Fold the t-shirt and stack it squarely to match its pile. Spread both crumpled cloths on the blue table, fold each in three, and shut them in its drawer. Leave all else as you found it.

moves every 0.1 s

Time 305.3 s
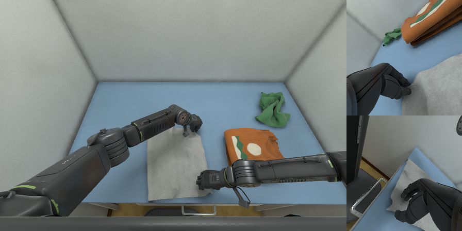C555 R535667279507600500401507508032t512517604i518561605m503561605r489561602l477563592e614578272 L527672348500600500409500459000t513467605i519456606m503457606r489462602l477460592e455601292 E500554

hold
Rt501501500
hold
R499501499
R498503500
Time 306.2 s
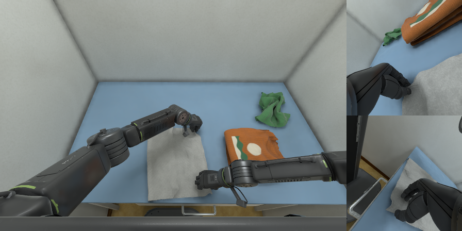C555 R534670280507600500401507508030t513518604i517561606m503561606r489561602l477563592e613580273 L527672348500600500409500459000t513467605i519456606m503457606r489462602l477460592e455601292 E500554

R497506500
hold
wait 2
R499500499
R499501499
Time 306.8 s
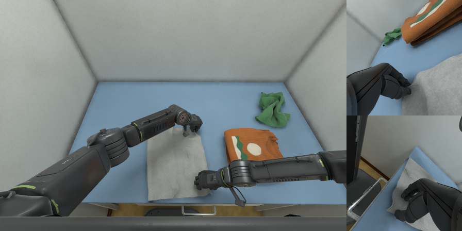C555 R533671280506600499400506508030t513518604i517561606m503561606r489561602l477563592e612581273 L527672348500600500409500459000t513467605i519456606m503457606r489462602l477460592e455601292 E500554

R499502499
hold
R500502499
Ri501500500
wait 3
R500502500t500502500i500497500m500497500r500497500l500499500
R499502500501500501500t500504500i500495500m500495500r500495500l500497500
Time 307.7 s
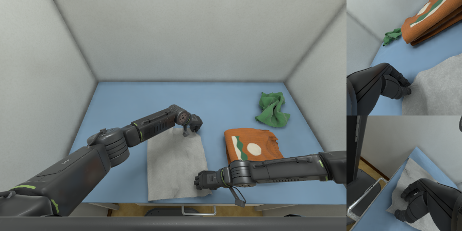C555 R533672280505600499400505508029t513518604i518560605m503561605r489561602l477563592e612581273 L527672348500600500409500459000t513467605i519456606m503457606r489462602l477460592e455601293 E500554

R499502500501500502500
R498502499t500504500i500495500m500495500r500495500l500496500
R498502499500500501500t500503500i500495500m500495500r500495500l500496500
R497502500t500503500m500495500r500495500l500495500
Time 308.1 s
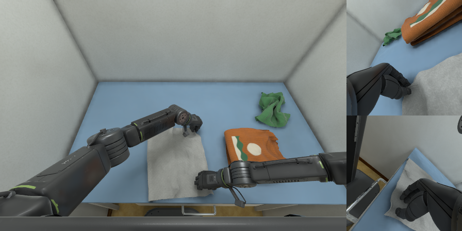C555 R533672280503600500400503508019t513523604i518554605m503555605r489555602l477559592e612582273 L527672348500600500409500459000t513467605i519456606m503457606r489462602l477460592e455601293 E500554

R497502500t500503500i500496500m500495500r500495500l500494499
R497502500t500504500i500496500m500495500r500495500l500494499
Rt500504500i500496500m500495500r500495500l500494500
Rt500505500i500496500m500495500r500495500
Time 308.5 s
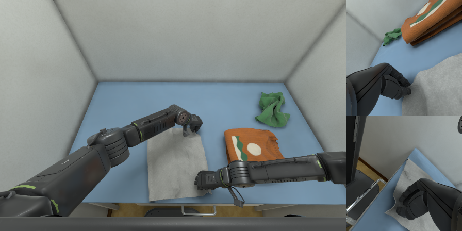C555 R531672280503600500400503508009t513526604i518548605m503548605r489548602l477551592e612582273 L527672348500600500409500459000t513467605i519456606m503457606r489462602l477460592e455601293 E500554

R499502500t500505500i500496500m500495500r500495500l500495500
Rt500505500i500496500m500495500r500495500l500494500
R500503500t500505500i500496500m500495500r500495500l500494500
Rt500505500i500496500m500495500r500494500l500495500
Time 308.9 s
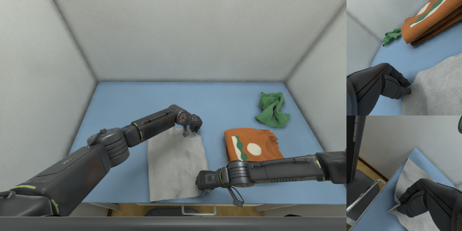C555 R531672280503600500400503508001t512530605i518544605m503543605r489543602l476546592e611582274 L527672348500600500409500459000t513467605i519456606m503457606r489462602l477460592e455601293 E500554

Rt501507500i500496499m500495500l500495500
Rt501502500i500495499m500499500
R501503499t501509497m500497499
Rt501515495i499493498m501496498
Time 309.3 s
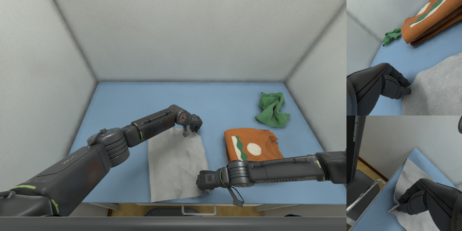C555 R531672280503600500400503508000t512530606i518542605m503541606r489538602l476540592e611582274 L527672348500600500409500459000t513467605i519456606m503457606r489462602l477460592e455601293 E500554

Rt502519493i498491496m501495497
hold
R500503500
Rm500495498
R499499500 L497500498500500499500
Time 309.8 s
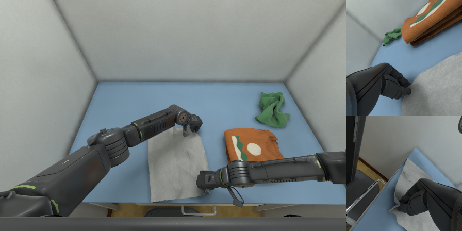C555 R531672280503600500400503508000t511531605i516541605m503540605r489538602l476540592e611582274 L527672348500600500409500459000t513467605i519456606m503457606r489462602l477460592e455601293 E500554

R498494499500500499500 L495494498500500497500
R496487498500500497500 L492487498500499495500
R493480497500500496500 L491480498500499493500
R492477496501501495500 L489477498500500493500
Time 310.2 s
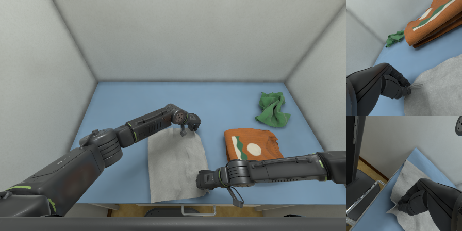C555 R530668279506600499401506508000t510532605i516541605m503538605r489538602l476540592e611581273 L525668347505600500409505459000t513467605i519456606m503456606r489462602l477460592e449602292 E500554

R492478496501501495500 L490478498500500493500
R495483497 L492483498
R497490498500500498500 L495490499500500497500
L498495499
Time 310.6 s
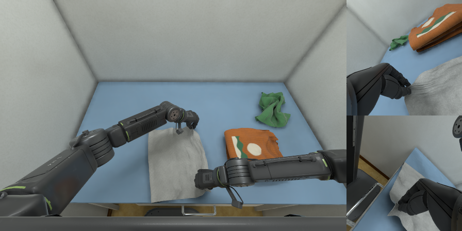C555 R529663279510599500401510509000t510532605i516541605m503538605r489538602l476540592e612580273 L523663347510599500409509459000t513467605i519456606m503456606r489462602l477460592e443602292 E500554

hold
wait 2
R497498498500500499500 L497497499500500499500
R496496498500500498500 L495495499500500498500
R493493498500500497500 L493492499500500497500
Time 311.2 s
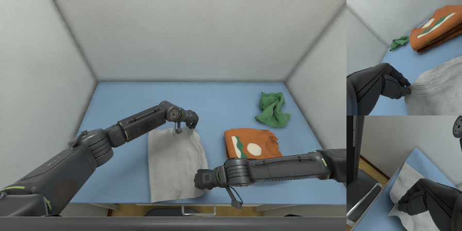C555 R529662278511599500401511509000t510532605i516541605m503538605r489538602l476540592e612580274 L523662347511599500409510459000t513467605i519456606m503456606r489462602l477460592e442602292 E500554

R492491497500500496500 L491490499500500496500
R489489496500500495500 L487488499500500495500
R487488496500500494500 L484486499500500493500
R484487495500500492500 L481485498500500492500
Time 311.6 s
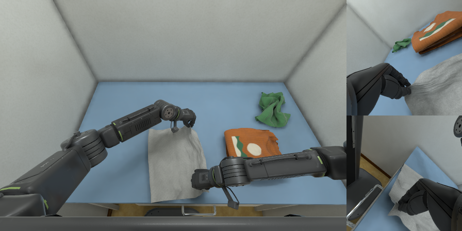C555 R526660278515599500401515509000t510532605i516541605m503538605r489538602l476540592e609581276 L520659347515599500410514459000t513467605i519456606m503456606r489462602l477460592e437602291 E500554

R482487495500500491500 L478485498500500491500
R480487495500500491500 L476486499500500491500
R480489496501499491500 L475487499500500491500
R479491496501499490500 L475490498500500490500
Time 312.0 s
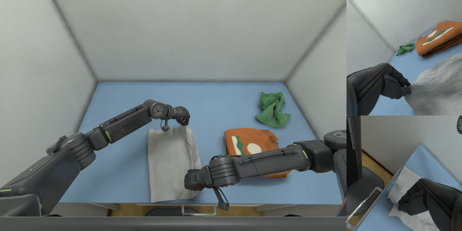C555 R521655276524597500403524509000t510532605i516541605m503538605r489538602l476540592e603585282 L514655347524597500412522459000t513467605i519456606m503456606r489462602l477460592e429603288 E500554

R479494497500500490500 L475494498500500490500
R478497497500500490500 L474497498500500490500
R477500497500500490500e460509523 L472500498500500490500
R476503497500500490500e456505525 L471503498500500490500
